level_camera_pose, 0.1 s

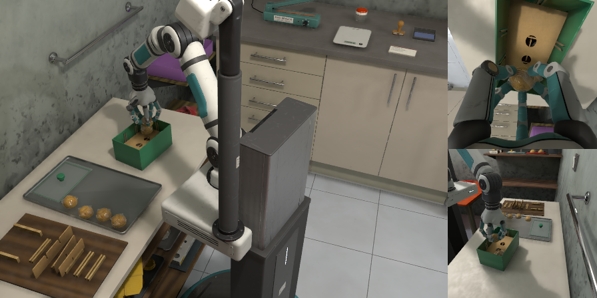R -308 1070 1561, 6 100 4, -29 -2 96, 42, tips 0 -30 146, 27 -9 146, 17 23 146, -17 23 147, -27 -8 146. Base. Camera 1223, 0 62 79, 100 0 0
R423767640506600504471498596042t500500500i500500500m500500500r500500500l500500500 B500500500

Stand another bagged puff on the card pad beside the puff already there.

R423772640506600504471498596027t500502499i497501499m498498499r502497498l501501500
